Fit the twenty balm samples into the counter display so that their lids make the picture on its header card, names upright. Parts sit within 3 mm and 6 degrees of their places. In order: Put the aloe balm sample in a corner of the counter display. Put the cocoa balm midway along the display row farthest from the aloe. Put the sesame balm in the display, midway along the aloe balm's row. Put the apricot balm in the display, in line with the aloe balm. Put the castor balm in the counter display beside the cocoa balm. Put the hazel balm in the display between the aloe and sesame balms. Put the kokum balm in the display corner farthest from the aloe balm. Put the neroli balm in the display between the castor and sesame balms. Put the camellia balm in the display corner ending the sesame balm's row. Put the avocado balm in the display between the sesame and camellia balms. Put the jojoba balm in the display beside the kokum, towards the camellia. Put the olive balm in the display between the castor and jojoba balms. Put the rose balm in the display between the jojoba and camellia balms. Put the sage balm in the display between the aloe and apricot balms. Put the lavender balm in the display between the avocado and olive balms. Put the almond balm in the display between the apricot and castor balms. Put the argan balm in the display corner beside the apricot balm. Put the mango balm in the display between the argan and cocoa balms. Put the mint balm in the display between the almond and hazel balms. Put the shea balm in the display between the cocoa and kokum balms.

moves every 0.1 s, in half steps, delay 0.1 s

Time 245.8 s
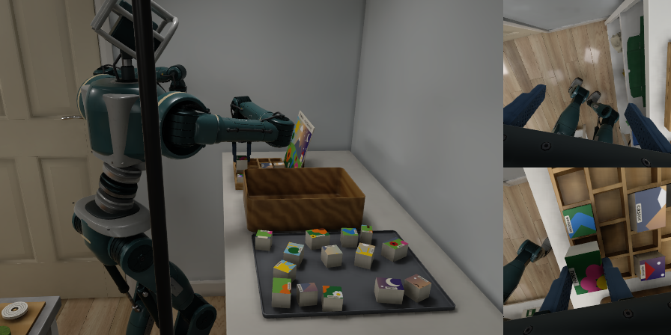C521 R492638623500600500600500508041e522588554 L428615662500600500593500464110e353568672

R504512500500502500500
R506524501
R504532500
R500530500
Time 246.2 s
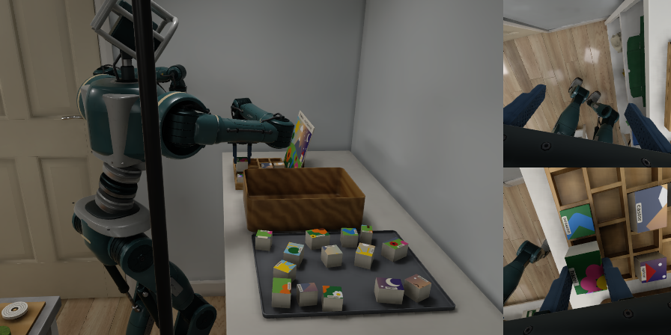C521 R492640623500600500600500507041e522590554 L428615662500600500593500464110e353568672

R500528500
R500524500
R500524500
R500524500
